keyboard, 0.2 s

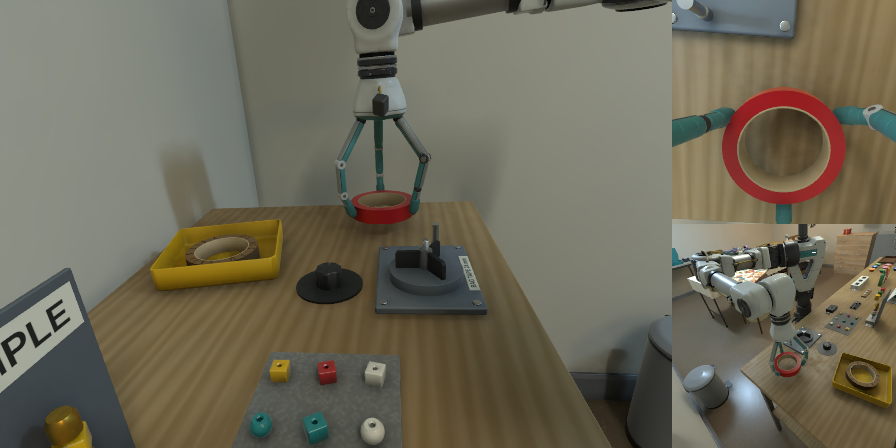R 61 226 647, 0 100 0, -83 0 55, 99, tips 0 -56 199, 49 28 199, -49 28 199. Base. Camera 270, -3 37 93, 100 8 0

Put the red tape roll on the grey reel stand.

> d4 r24 s24 q5 x14
